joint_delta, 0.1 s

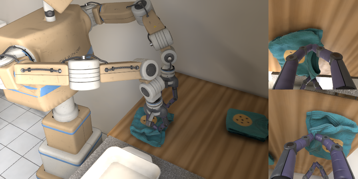R joints 102 0 -112 59 -62 22 -23, 500 -58 972, 8 22 -97, -100 5 -7, 0, tips 0 -5 147, 0 10 148. L joints 105 2 -117 65 -63 22 -16, 493 93 973, 8 -11 -99, 99 12 7, 0, tips 0 4 146, 0 -6 148. Torso joints 542. Base. Camera 700 -821 1720, -30 76 -58, 93 37 0

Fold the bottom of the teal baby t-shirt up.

R510505505508494507496500t500535474i500451460 L510503503510495504496500t500501500i500501498 B500500500
